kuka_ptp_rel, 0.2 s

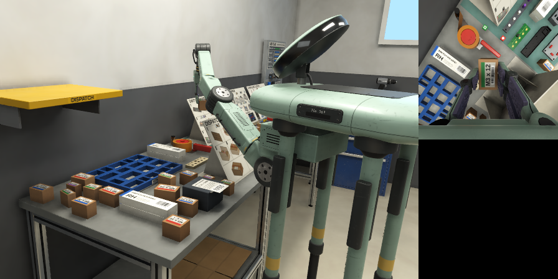R joints -3 122 82 32 75 109 -2, 835 -203 307, 14 -16 -98, -56 -83 5, 35. Torso joints 592. Base. Camera -405 926 553, 70 -67 -26, -68 -73 4

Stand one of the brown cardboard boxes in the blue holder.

PTP_REL {A1 -7.64, A2 0.34, A3 -2.74, A4 5.20, A5 -1.53, A6 -0.06, A7 8.01}
GRIP(27.1)
